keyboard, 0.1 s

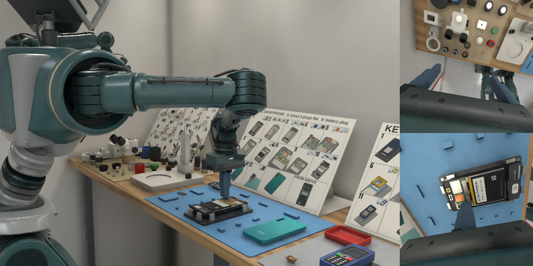R 75 367 1123, 0 100 0, -81 0 -59, 0. L -357 119 1551, 0 100 0, 60 0 -80, 110. Base. Camera 415, 0 17 99, 100 -1 0

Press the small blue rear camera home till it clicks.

R> f4
